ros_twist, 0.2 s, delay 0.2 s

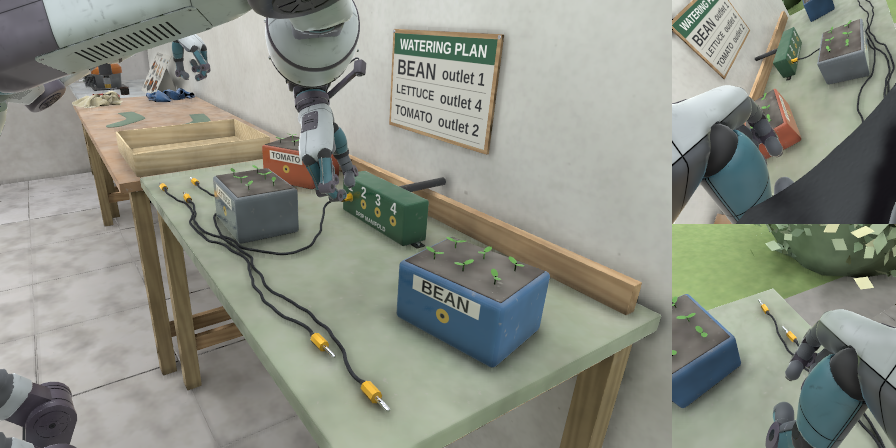R 676 -221 996, 36 -22 -90, -76 -63 -15, 16, tips 24 32 133, 25 84 135, 9 54 93. L 640 622 1107, 1 0 -100, -49 87 0, 16, tips 25 -33 133, 25 -84 135, 8 -54 93. Base. Camera 226 -945 1306, 47 79 -40, 86 -51 0

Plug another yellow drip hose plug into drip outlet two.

right_twist: {linear: {x: -0.117, y: -0.219, z: 0.010}, angular: {x: -0.08, y: 0.09, z: -0.61}}
right_gripper: {position: 0.017}
right_thumb: {thumb_x: 0.000, thumb_y: 0.000, thumb_z: 0.000}
right_index: {index_x: 0.000, index_y: 0.000, index_z: 0.000}
right_middle: {middle_x: 0.000, middle_y: 0.000, middle_z: 0.000}
left_twist: {linear: {x: 0.000, y: 0.000, z: 0.000}, angular: {x: 0.00, y: 0.00, z: 0.00}}
left_gripper: {position: 0.016}
left_thumb: {thumb_x: 0.000, thumb_y: 0.000, thumb_z: 0.000}
left_index: {index_x: 0.000, index_y: 0.000, index_z: 0.000}
left_middle: {middle_x: 0.000, middle_y: 0.000, middle_z: 0.000}
cmd_vel: {linear: {x: 0.000, y: 0.000}, angular: {z: 0.00}}
